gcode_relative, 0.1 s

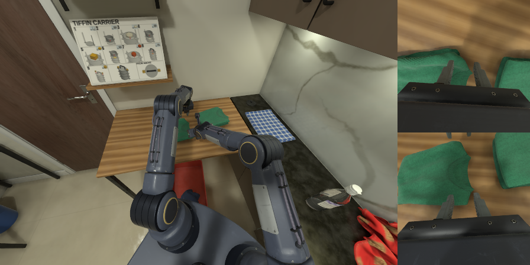R 522 342 76, 39 55 -74, 78 -63 -5, 40. L 636 486 74, 11 22 -97, 78 -62 -5, 40. Base. Head 29 49. Camera 43 40 719, 58 32 -75, 48 -88 0

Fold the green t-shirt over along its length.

T1 G91 G1 X0.2 Y0.0 Z-3.2
T2 G91 G1 X0.6 Y-0.8 Z-2.3
